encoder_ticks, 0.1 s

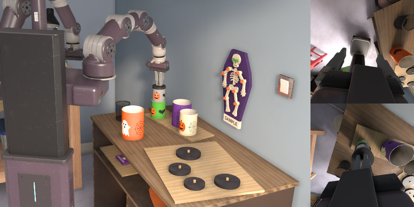R joints 20 64 12 51 0 46 1, 596 -389 199, 11 -4 -99, -36 -93 0, 9. L joints -25 28 17 102 0 33 25, 414 22 274, 0 0 -100, 0 -100 0, 94. Torso joints 839. Base. Camera -1471 -548 807, 94 8 -33, 10 -99 3
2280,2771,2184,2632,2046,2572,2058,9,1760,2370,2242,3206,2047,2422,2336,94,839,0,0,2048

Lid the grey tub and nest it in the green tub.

2281,2816,2187,2607,2048,2548,2055,1,1760,2370,2242,3206,2047,2423,2337,94,839,0,0,2048
